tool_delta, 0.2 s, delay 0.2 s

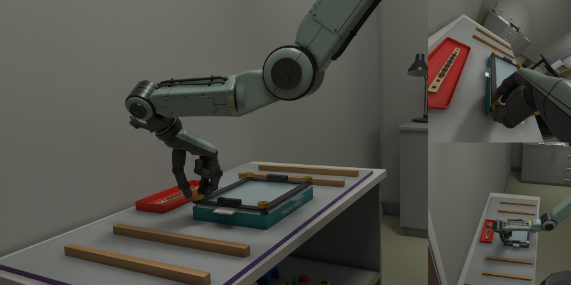R -61 283 1142, 0 100 0, 85 0 53, 25, tips 18 35 148, 31 76 150, 7 81 150, -14 51 68. Base. Camera 370, -1 15 99, 100 6 0

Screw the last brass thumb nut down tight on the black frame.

R498500492500500431505t501497501i500505500m501500500r501498510 B500500500
